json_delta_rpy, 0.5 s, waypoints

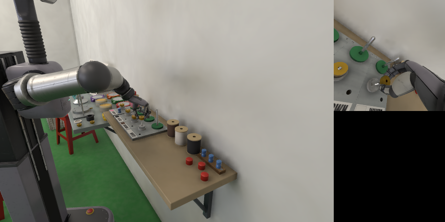R 434 47 77, 0 0 -100, 100 4 0, 20, tips 13 22 104, 20 54 105, 6 55 105, -8 36 47. Base. Camera 491 -835 462, 7 92 -38, 100 -7 -1

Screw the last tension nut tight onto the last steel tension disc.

{"arm": {"position": {"x": -0.5, "y": 1.3, "z": -8.2}, "rotation": {"roll": 0.2, "pitch": 0.0, "yaw": 0.1}, "grip": 0.06, "thumb": {"thumb_x": 1.0, "thumb_y": 14.8, "thumb_z": -4.0}, "index": {"index_x": -1.2, "index_y": -6.9, "index_z": -2.0}, "middle": {"middle_x": -0.4, "middle_y": -8.0, "middle_z": -3.0}, "ring": {"ring_x": 0.0, "ring_y": 0.0, "ring_z": -0.1}}, "base": {"forward": 0.1, "left": 0.1, "turn_left": 0.0}}
